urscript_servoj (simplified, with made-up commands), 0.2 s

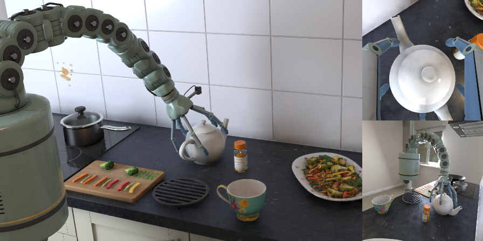R joints 26 30 4 12 135 -9 27, 541 -462 71, 13 -48 -87, -89 34 -32, 166, tips 0 -89 192, 85 -28 192, 52 72 192, -52 72 192, -84 -27 192. Torso joints 424. Camera -1374 -779 918, 91 19 -37, 17 -98 -8
servoj([0.4620, 0.5176, 0.0744, 0.2066, 2.3604, -0.1584, 0.4761])
rq_move(23)
set_thumb([0.000, -0.089, 0.192])
set_index([0.085, -0.028, 0.192])
set_middle([0.052, 0.072, 0.192])
set_ring([-0.052, 0.072, 0.192])
set_little([-0.084, -0.027, 0.192])
set_torso([0.424])

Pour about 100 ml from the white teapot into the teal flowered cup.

servoj([0.4608, 0.5183, 0.0762, 0.2061, 2.3570, -0.1569, 0.4780])
rq_move(25)
set_index([0.084, -0.027, 0.192])
set_middle([0.053, 0.071, 0.192])
set_ring([-0.053, 0.071, 0.192])
set_little([-0.084, -0.028, 0.192])
